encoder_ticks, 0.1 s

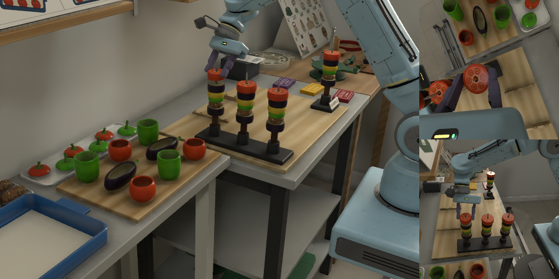R joints 4 32 -13 90 -108 -83 -90, 615 -5 215, 13 60 -79, 97 -23 -1, 46. Torso joints 465. Camera -20 1098 636, 45 -78 -45, -86 -51 2
2099,2414,1905,3067,821,1106,1023,46,465

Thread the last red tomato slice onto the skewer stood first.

2098,2424,1903,3079,823,1124,1000,45,465
